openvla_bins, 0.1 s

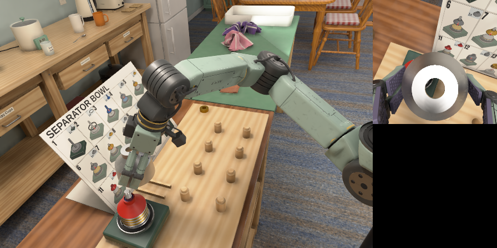R -127 102 647, -36 72 59, 5 -62 79, 90. Base. Camera 648, -9 -79 -61

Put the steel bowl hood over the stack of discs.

124 134 120 129 125 126 166 128 128 128
